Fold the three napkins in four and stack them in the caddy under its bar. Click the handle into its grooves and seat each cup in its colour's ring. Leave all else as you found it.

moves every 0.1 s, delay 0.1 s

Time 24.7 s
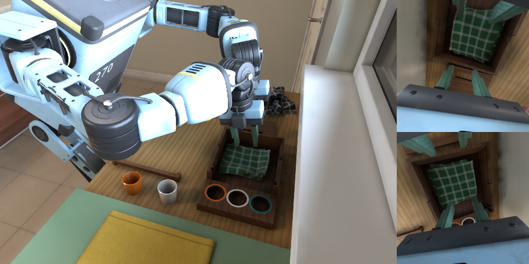C539 R532625395520598496593479469042e461575346 L540624421519598491407521530042e519573500

R468498541501500507500 L473498559504500506500
R474502543501500506500 L480502561503500505500
R478505545501500505500 L484505563502500505500e497503558
R480505545501500504500 L485505564502500505500e493499559
R480505544501500504500 L486505564502500504500
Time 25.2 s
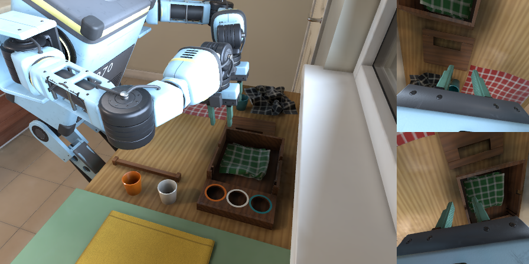C539 R517625417511599496594489469042e467574353 L528624453511599496406512531042e521574530

R480506543502500504500 L486506564502500504500
R481506543502500503500 L486506563502500504500
R482507543501500503500 L486508562502500504500
R483509541501500503500 L487510559
R483511539e510506528 L488511555501500502500
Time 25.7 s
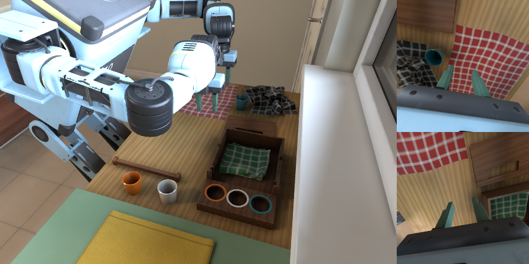C539 R506628441505600498595495469042e475578367 L521628487505600498405505531042e511575562

R484512538501500501500e509505529 L489512553
R484512538501500501500 L489512553501500501500
R484513538 L488513553501500502500
R484513538500501501500 L488513552
R484513538500501502500 L489512552
